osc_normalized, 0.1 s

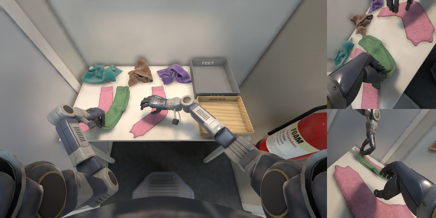R 494 89 865, 12 56 -82, 17 80 57, 50, tips 15 14 125, 21 79 126, 4 79 125, -13 80 122, -27 82 110. L 417 338 849, -14 6 -99, -90 41 15, 0, tips 15 -36 126, 22 -51 126, 4 -50 126, -13 -47 121, -28 -49 110. Base. Head 0 58. Camera 102 1 1509, 53 0 -85, 0 -100 0

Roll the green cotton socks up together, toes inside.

[0.000, 0.000, 0.000, 0.000, 0.000, 0.000, -0.04, 0.000, 0.000, 0.000, 0.000, 0.000, 0.000, 0.000, 0.000, 0.000, 0.000, 0.000, 0.000, 0.000, 0.000, 0.000, 0.024, -0.011, 0.014, 0.031, 0.067, 0.000, 1.00, 0.000, 0.000, 0.000, 0.000, 0.000, 0.000, 0.000, 0.000, 0.000, 0.000, 0.000, 0.000, 0.000, 0.000, 0.000, 0.000, 0.000, 0.000, 0.000, 0.000]
